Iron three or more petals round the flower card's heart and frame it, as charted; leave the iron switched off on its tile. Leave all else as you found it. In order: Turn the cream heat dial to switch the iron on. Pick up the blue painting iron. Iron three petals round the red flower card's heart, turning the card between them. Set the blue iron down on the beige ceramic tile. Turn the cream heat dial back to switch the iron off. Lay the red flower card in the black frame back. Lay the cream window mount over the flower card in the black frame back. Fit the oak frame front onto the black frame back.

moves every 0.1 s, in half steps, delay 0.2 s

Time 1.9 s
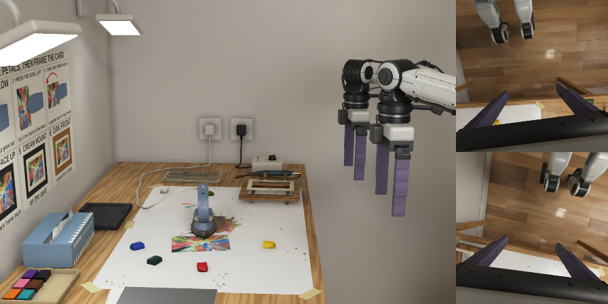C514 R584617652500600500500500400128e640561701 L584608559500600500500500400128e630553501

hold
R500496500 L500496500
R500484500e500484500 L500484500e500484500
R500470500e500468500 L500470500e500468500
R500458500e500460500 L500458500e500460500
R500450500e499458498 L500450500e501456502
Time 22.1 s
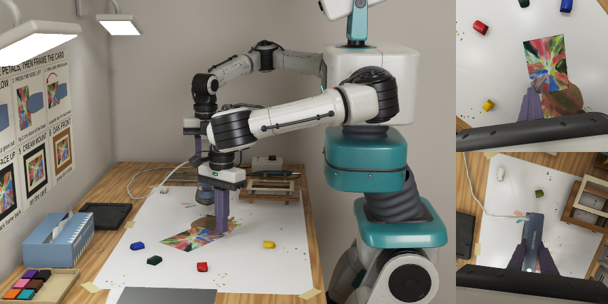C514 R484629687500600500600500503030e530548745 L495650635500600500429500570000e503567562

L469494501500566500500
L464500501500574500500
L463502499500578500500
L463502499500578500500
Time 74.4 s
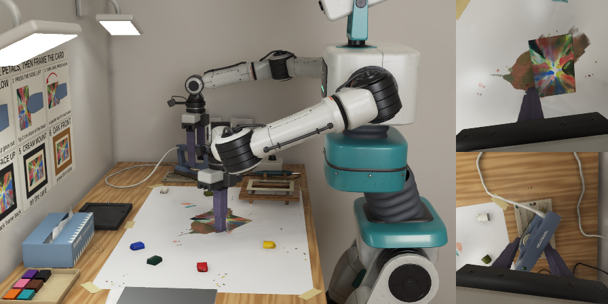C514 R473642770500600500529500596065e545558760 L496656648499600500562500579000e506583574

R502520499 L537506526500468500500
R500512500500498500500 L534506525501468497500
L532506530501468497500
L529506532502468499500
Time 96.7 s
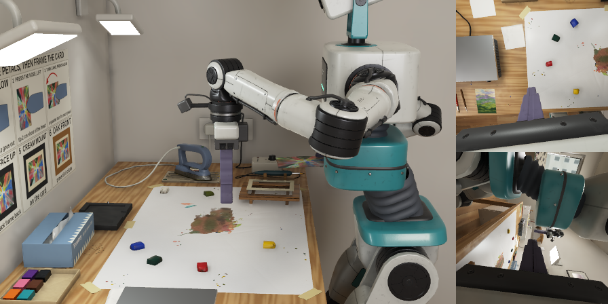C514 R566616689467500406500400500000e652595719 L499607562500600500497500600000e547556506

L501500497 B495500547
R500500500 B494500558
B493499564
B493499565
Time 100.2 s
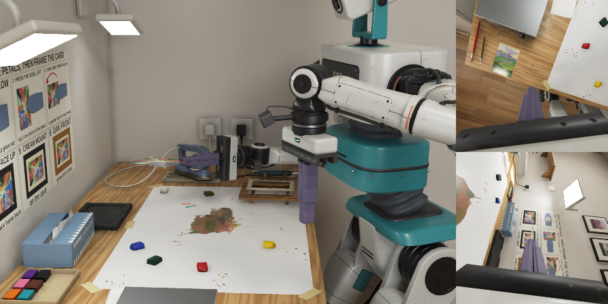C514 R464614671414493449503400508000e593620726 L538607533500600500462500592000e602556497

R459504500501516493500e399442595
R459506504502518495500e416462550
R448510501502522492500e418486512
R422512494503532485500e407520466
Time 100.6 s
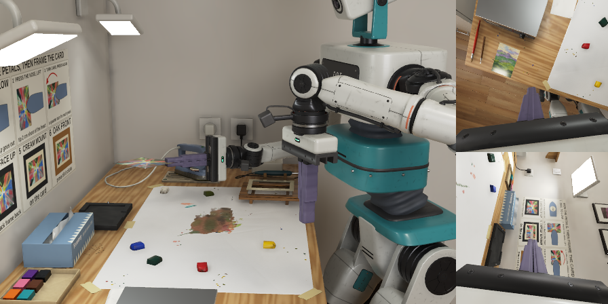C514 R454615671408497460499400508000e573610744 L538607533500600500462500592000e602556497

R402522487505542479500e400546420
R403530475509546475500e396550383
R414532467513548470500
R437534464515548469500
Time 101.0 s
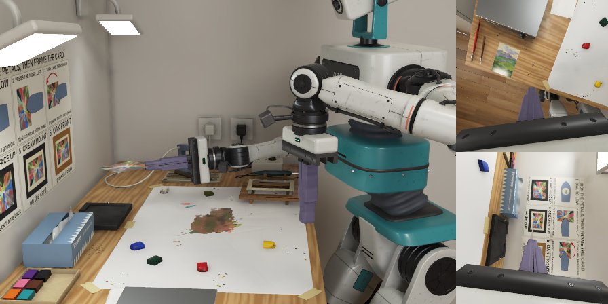C514 R436618669401509486490401507000e552618728 L538607533500600500462500592000e602556497

R458536464519546472500
R478534468521542475500
R496528475518536479500
R505520484513526486500
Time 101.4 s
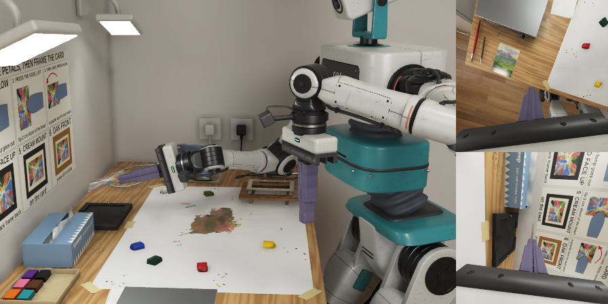C514 R423626661407529523470405501000e535620696 L538607533500600500462500592000e602556497

R505510493509514491500
R502504499504506495500
hold
hold
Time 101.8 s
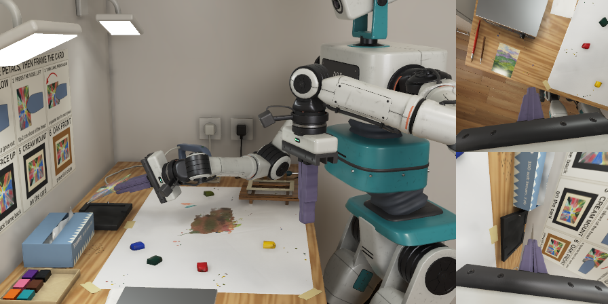C514 R424630658416535541461408497000e531617684 L538607533500600500462500592000e602556497

R495510498498500501500
R488520499
R477532499497500499500
R470542500496500500500
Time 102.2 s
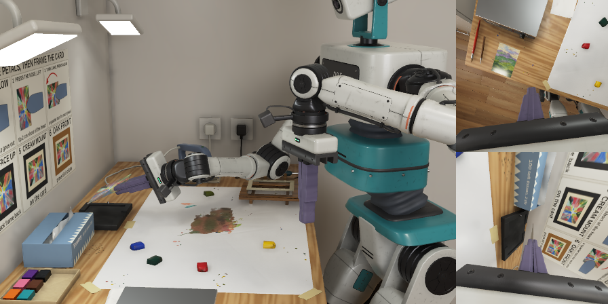C514 R423631658416535542461408498000e531617684 L538607533500600500462500592000e602556497

R472542499
R478538501
R484528500
R488518499
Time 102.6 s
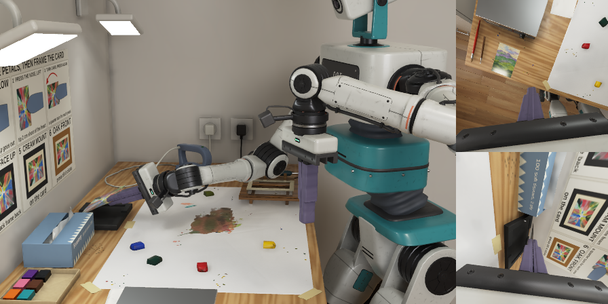C514 R417640659416535542461408500000e529615681 L538607533500600500462500592000e602556497

R491510500
R494506501
hold
R497500499499500498540
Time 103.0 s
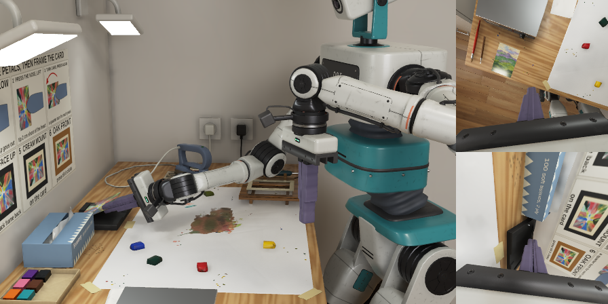C514 R414644659416535541461408500000e528614680 L538607533500600500462500592000e602556497

R497500499499500498540e494496506
R497500499500500500540
R498500501500500500540
R502500499500500500520
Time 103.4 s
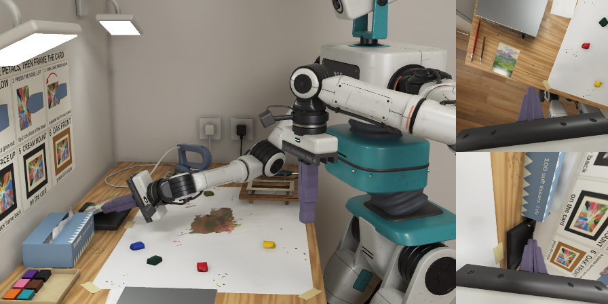C514 R414644659416536541460408500017e527614680 L538607533500600500462500592000e602556497

hold
hold
R506500499
R517498498
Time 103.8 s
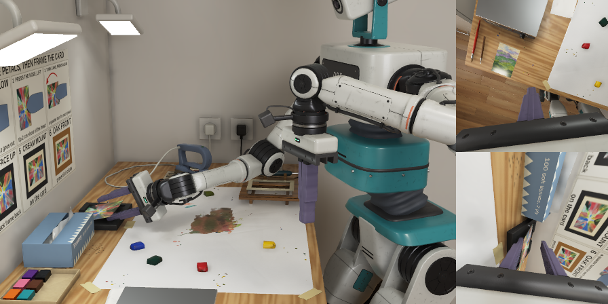C514 R414644659417536542460408500047e527614680 L538607533500600500462500592000e602556497

R530496500
R540490499
R546474498
R550456496
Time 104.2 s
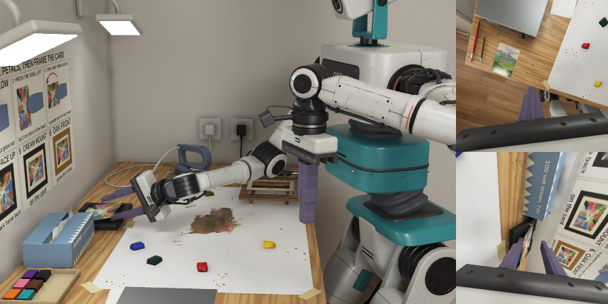C514 R419643658416536541460408500047e531617682 L538607533500600500462500592000e602556497

R550442496e518512517
R546434498
R536446499
R522464499
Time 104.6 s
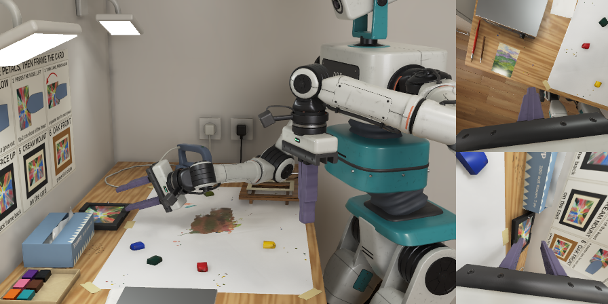C514 R430632657416536541460408500047e535620686 L538607533500600500462500592000e602556497

R509482500
hold
hold
hold
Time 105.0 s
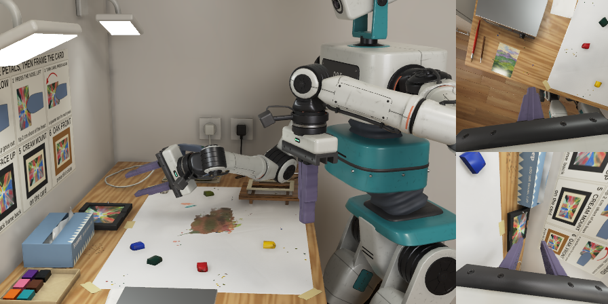C514 R434626657417536542460408500047e536621686 L538607533500600500462500592000e602556497

hold
hold
hold
R499498498
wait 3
R498490522508498507500
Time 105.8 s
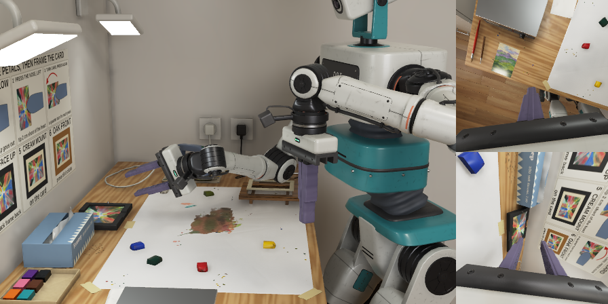C514 R434625657416536542460408500047e536620685 L538607533500600500462500592000e602556497

R495478546520498516497
R495460575539498529500
R499444594555494539500e510496611
R510434590564486543500e514484636
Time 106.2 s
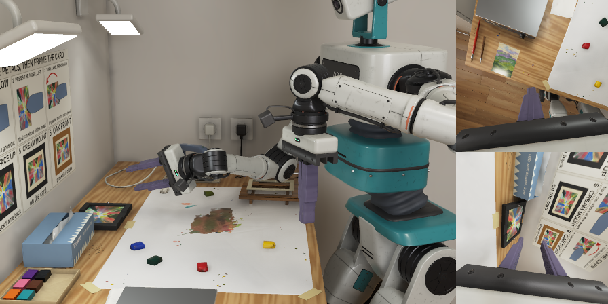C514 R433620667413518545472405484047e538621695 L538607533500600500462500592000e602556497

R522434574568480543500e521468639
R537444548573474538496e526454636
R553458526574468533494e527438633
R567480510573462526500e527420626
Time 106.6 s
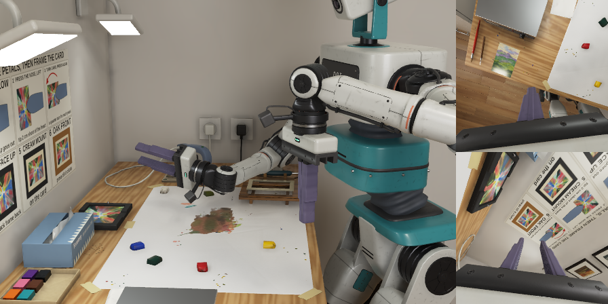C514 R438607683409470527507423436040e542615725 L538607533500600500462500592000e602556497

R577502499572456520500
R590524494572454511500
R603540497573452504496
R615548506569450497500
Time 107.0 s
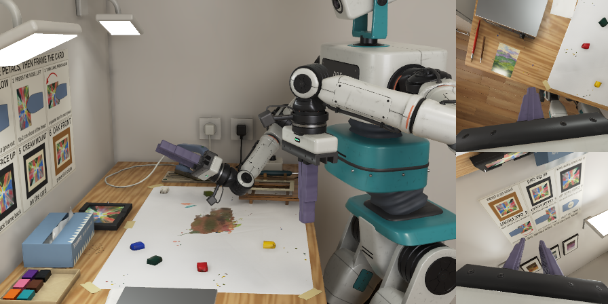C514 R456607683414456474541470414038e548594752 L538607533500600500462500592000e602556497

R623552518566452492500
R628544531563454486500
R630536543560458481497
R628530556555462479500
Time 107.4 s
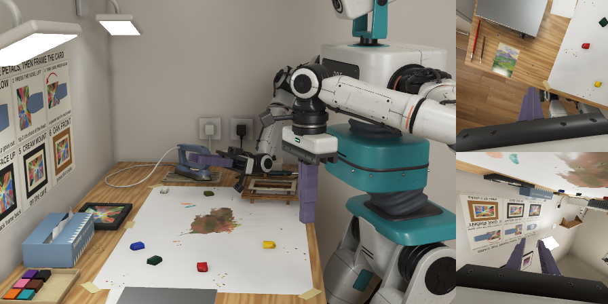C514 R483618687431488429571508430034e552561765 L538607533500600500462500592000e602556497

R626528564552464479500
R623526572548468476500
R620526579544470476497
R618524584541472475500
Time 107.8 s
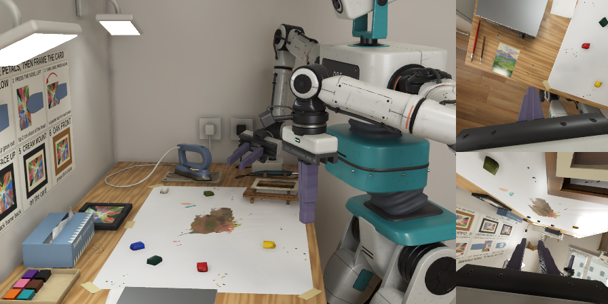C514 R512624701454531417589517457031e549529760 L538607533500600500462500592000e602556497

R616524588542476473500
R611528588540478474500
R602530584537478476500
R580534568528484480500
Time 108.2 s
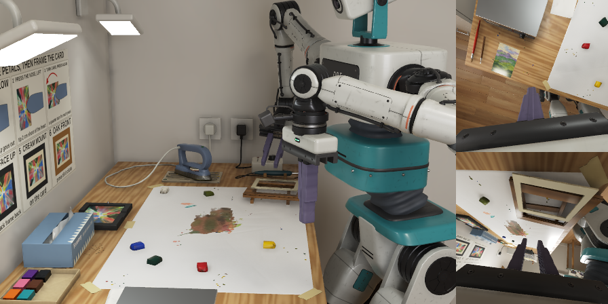C514 R538630720478564426597508479028e544515752 L538607532500600500462500592000e602556497

R552536547520490487500
R526530522511494494500
R508518507504498498500
R500508500
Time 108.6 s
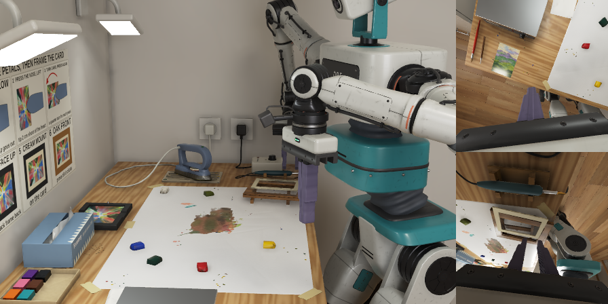C514 R551637731492576436599500488028e542515751 L538607533500600500462500592000e602556497

hold
hold
R509510500500506500500
R519520501500512500500
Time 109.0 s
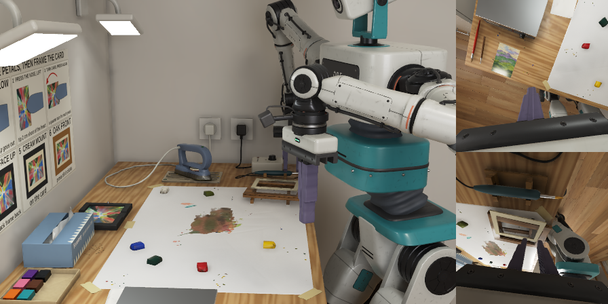C514 R551638731492577436599500488028e542516751 L538607533500600500462500592000e602556497

R522532502500514500500
R520538503500512500500
R513534502500508500500
R504524503
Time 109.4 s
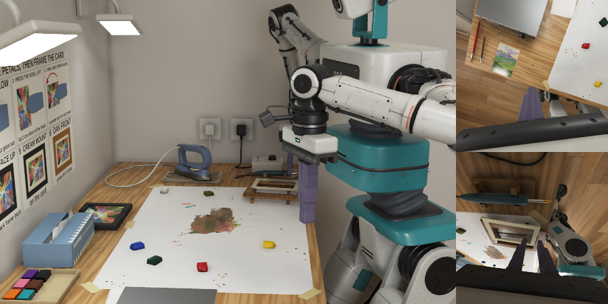C514 R555644732486576437598500479028e546522756 L538607533500600500462500592000e602556497

R500514500
hold
R500502500
R500502500500500500482
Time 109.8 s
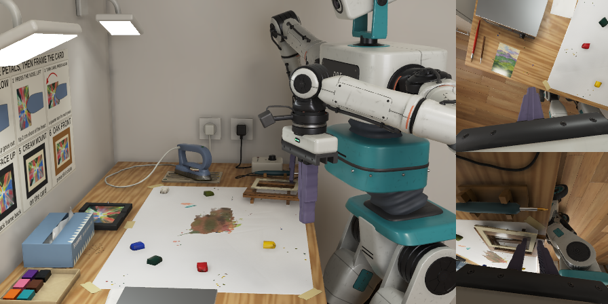C514 R556648732485576437597500478028e546525758 L538607533500600500462500592000e602556497

hold
hold
hold
hold
hold
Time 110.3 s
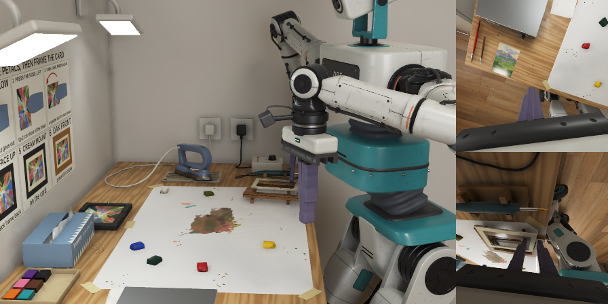C514 R555648732485576437597500478014e546525758 L538607533500600500462500592000e602556497

hold
R500500500500500500497
R500500500500500500497
R500500500500500500497
R500502500500500500497
R500502500500500500497
R500500500502500499506
hold
R500502500500500500500
hold
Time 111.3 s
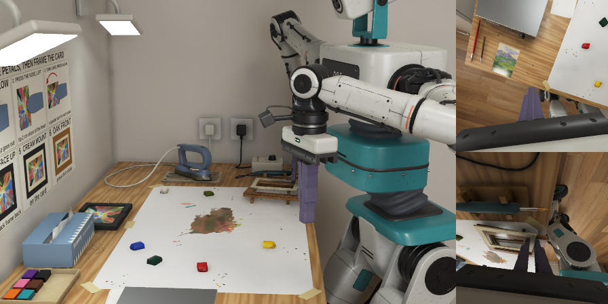C514 R555648732486577438597500478013e546525758 L538607533500600500462500592000e602556497

hold
hold
R500500500e518494504
Re532490508
Re534492509
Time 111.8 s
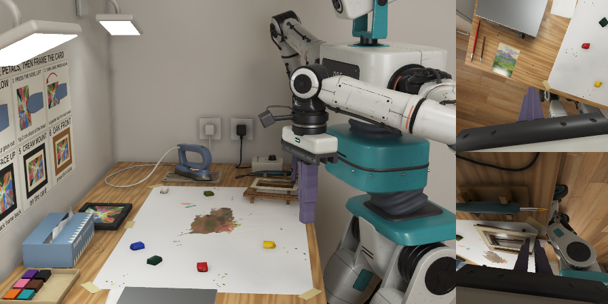C514 R555648732485577437597500478013e548525758 L538607533500600500462500592000e602556497

Re533494507
Re533494507
Re533494507
Re533496507
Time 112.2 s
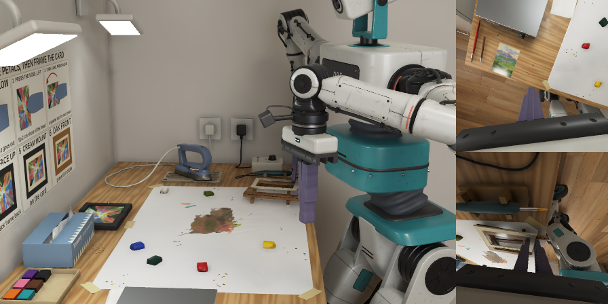C514 R556648732486577437597500478013e555523760 L538607533500600500462500592000e602556497

Re532498505
R500494500
R500486500
R491470496
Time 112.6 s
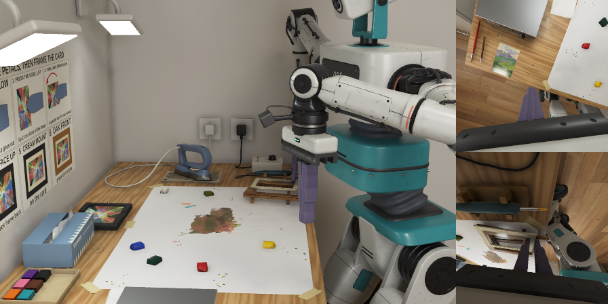C514 R555648732485577437597500478013e562522761 L538607533500600500462500592000e602556497

R478454489e509456479
R456450478500506500500
R431456465498514501500
R411470453498522501500
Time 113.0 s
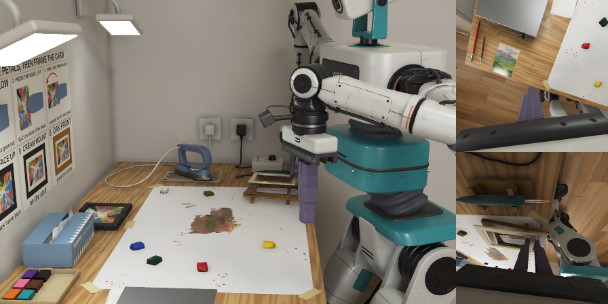C514 R552640730485577438597500477013e563513757 L538607533500600500462500592000e602556497

R398486446498528501500
R393492442498532501500
R391494441500534500500
R389494442500534500500
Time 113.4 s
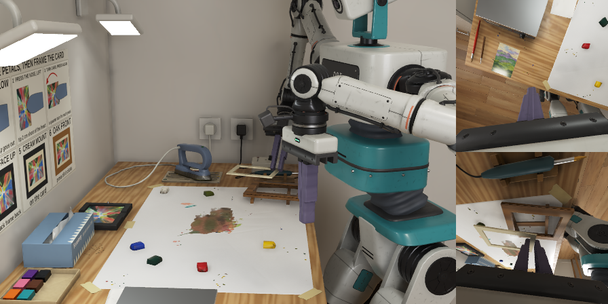C514 R532635719475577441592500460013e563509754 L538607533500600500462500592000e602556497

R389494442501534502500
R390494444499534503500
R390494444499534503500
R390494444500534500500
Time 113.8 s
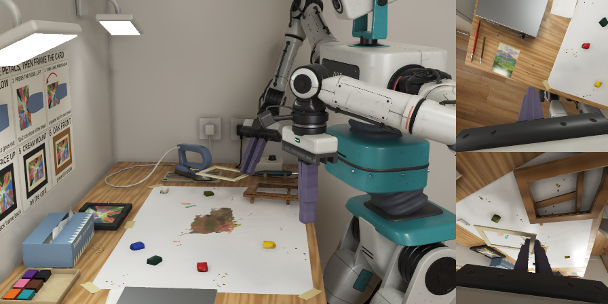C514 R507633706461577450579500438013e563516758 L538607533500600500462500592000e602556497

R392494443500534500500
R390492444501534502500
R385492444501534502500
R388492445501534502500
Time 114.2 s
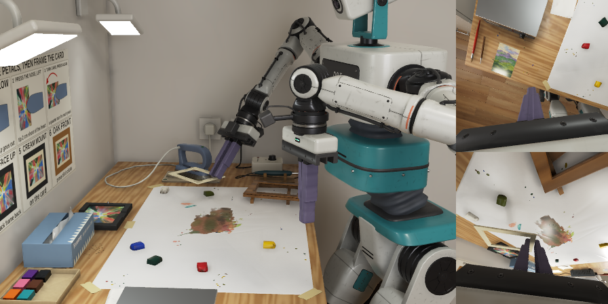C514 R484632694449577461560499420013e558542766 L538607533500600500462500592000e602556497

R390494444499534503500
R392494443499534503500
R393496444501534502500
R394496443501534502500
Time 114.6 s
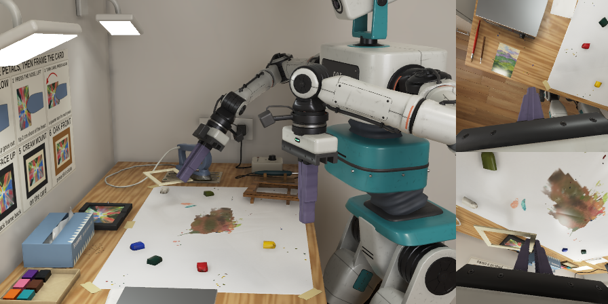C514 R459631681441577475538499407013e537569757 L538607533500600500462500592000e602556497

R394496443500534500500
R394496443500534500500
R396498442501532502500e423524378
R403510448501526502500
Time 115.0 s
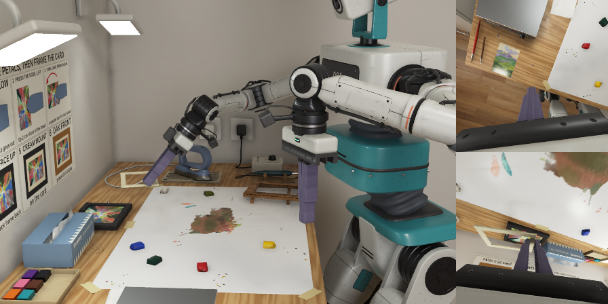C514 R436629669437577492512499401013e517584734 L538607533500600500462500592000e602556497

R414526455501520502500
R434546465501512502500
R454560477
R473552487501500502500
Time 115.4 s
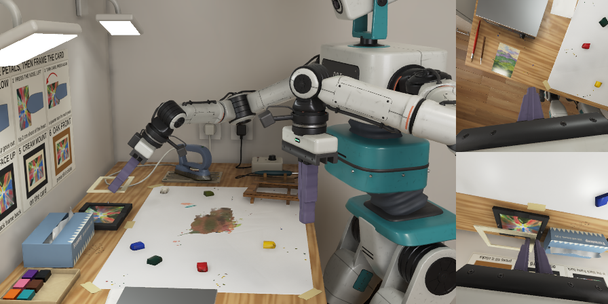C514 R416632658437577504493499400013e507586711 L538607533500600500462500592000e602556497

R488536495501500502500
R497520499
hold
hold
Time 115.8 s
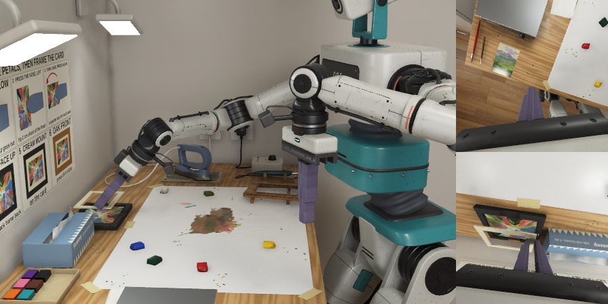C514 R411642656436577505492500400013e506588706 L538607533500600500462500592000e602556497

R500502500
hold
R500506500
R498514501498500501500
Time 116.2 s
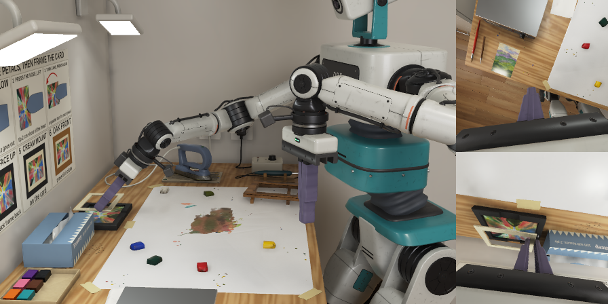C514 R410642656436577505492500400013e507588706 L538607533500600500462500592000e602556497

R498524501496498500500
R500530500496498500500
R498526501
R500518500498500501500
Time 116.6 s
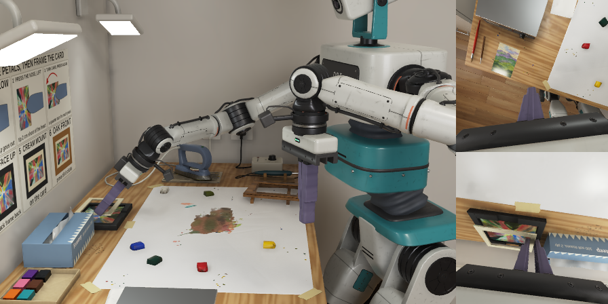C514 R410647656436577503493498400013e508590706 L538607533500600500462500592000e602556497

R500512500
R500506500500500500513
hold
hold
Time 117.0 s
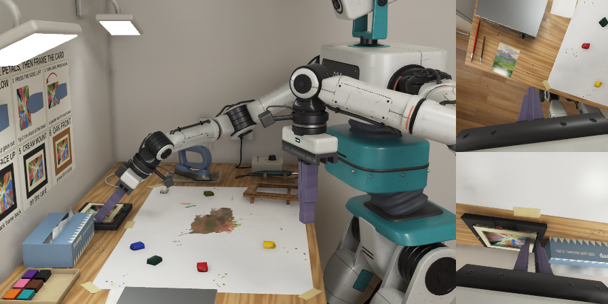C514 R410650656436576502493497400013e508592705 L538607533500600500462500592000e602556497

hold
hold
R500490500
R500480500
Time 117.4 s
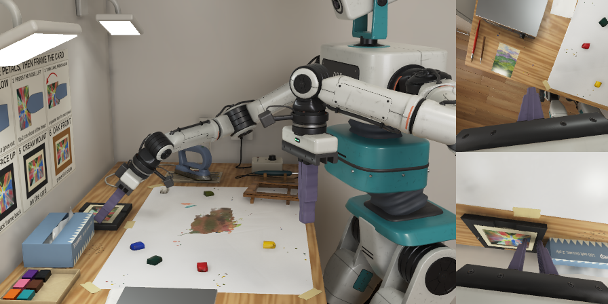C514 R410650656436577502493497400026e508592705 L538607533500600500462500592000e602556497

R500466500
R500454500e491478512
R500458500
R500470500
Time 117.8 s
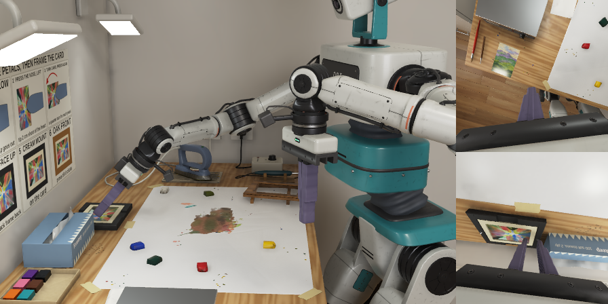C514 R410643656436576502493497400026e507589707 L538607533500600500462500592000e602556497

R500486500
hold
hold
R515500510497500499500
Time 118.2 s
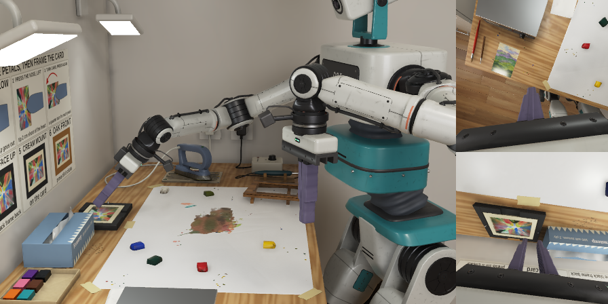C514 R410639656436577502493497400026e506587708 L538607533500600500462500592000e602557497

R535500522495500496500
R562500539493500490500
R585500552490498490503
R597500561487498489500e552492604
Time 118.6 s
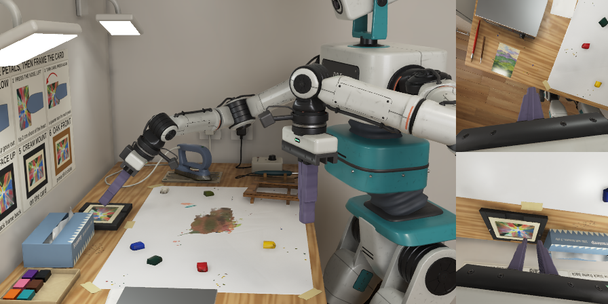C514 R418638661438579500493494400026e510588717 L538607533500600500462500592000e602557497

R602502563488500486504e556480604
R603502565487500484500
R603502565487500484500
R605500564488500486500
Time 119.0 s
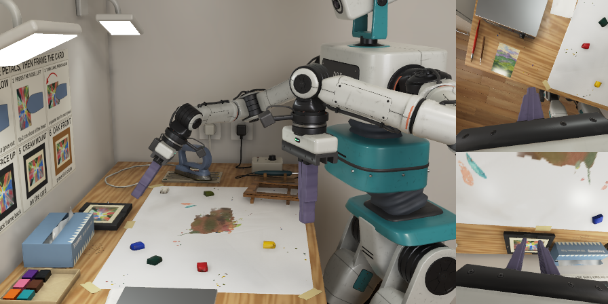C514 R440638674446583492492485401030e523585740 L538607533500600500462500592000e602557497

R605500564488498486500
R605500564489498483503
R606500566489500483504
R606500566487500484500
